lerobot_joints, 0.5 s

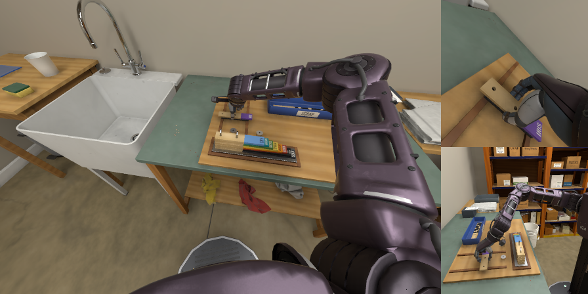R joints 105 32 -123 86 65 -56 84, 622 -158 884, 0 0 -100, 96 -28 0, 30, tips 13 19 104, 20 62 105, 6 61 106, -9 34 54, -18 33 49. Torso joints 590. Base. Camera 126 -15 1304, 61 -11 -79, -18 -98 0
{"j1.pos": 105.4, "j2.pos": 31.5, "j3.pos": -123.1, "j4.pos": 86.2, "j5.pos": 65.4, "j6.pos": -55.9, "j7.pos": 83.7, "grip.pos": 37, "thumb_x.pos": 13.1, "thumb_y.pos": 19.4, "thumb_z.pos": 104.4, "index_x.pos": 20.0, "index_y.pos": 62.2, "index_z.pos": 105.3, "middle_x.pos": 5.6, "middle_y.pos": 61.3, "middle_z.pos": 105.6, "ring_x.pos": -8.6, "ring_y.pos": 34.2, "ring_z.pos": 54.3, "little_x.pos": -17.7, "little_y.pos": 33.0, "little_z.pos": 49.4, "t1.pos": 589.8, "forward.pos": 0.0, "left.pos": 0.0, "turn_left.pos": 0.0}

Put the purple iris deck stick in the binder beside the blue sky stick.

{"j1.pos": 109.6, "j2.pos": 33.5, "j3.pos": -121.8, "j4.pos": 91.2, "j5.pos": 67.3, "j6.pos": -59.8, "j7.pos": 83.5, "grip.pos": 18, "thumb_x.pos": 14.7, "thumb_y.pos": 35.8, "thumb_z.pos": 99.8, "index_x.pos": 19.0, "index_y.pos": 53.2, "index_z.pos": 104.3, "middle_x.pos": 4.6, "middle_y.pos": 51.3, "middle_z.pos": 102.6, "ring_x.pos": -8.6, "ring_y.pos": 34.2, "ring_z.pos": 51.1, "little_x.pos": -17.4, "little_y.pos": 33.0, "little_z.pos": 45.5, "t1.pos": 589.9, "forward.pos": -0.1, "left.pos": 0.1, "turn_left.pos": 0.0}
